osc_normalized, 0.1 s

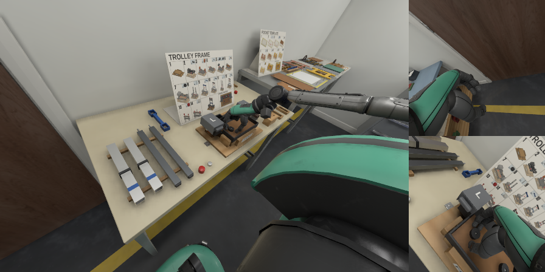R 389 -495 826, 0 1 -100, 94 35 0, 31, tips 14 24 124, 24 70 125, 6 70 125, -9 40 63, -22 40 57. L 391 497 929, 0 0 -100, -90 -44 0, 31, tips 15 -24 125, 24 -70 125, 6 -70 125, -10 -40 66, -21 -39 60. Base. Head -42 34. Camera 170 -60 1199, 46 -55 -69, -65 -74 16

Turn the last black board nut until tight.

[0.000, 0.000, 0.000, 0.000, 0.000, 0.000, 0.36, 0.000, 0.000, 0.000, 0.000, 0.000, 0.000, 0.000, 0.000, 0.000, 0.000, 0.000, 0.000, 0.000, 0.000, 0.000, 0.000, 0.000, 0.000, 0.000, 0.000, 0.000, 0.36, 0.000, 0.000, 0.000, 0.000, 0.000, 0.000, 0.000, 0.000, 0.000, 0.000, 0.000, 0.000, 0.000, 0.000, 0.000, 0.000, 0.000, 0.000, 0.000, 0.000]
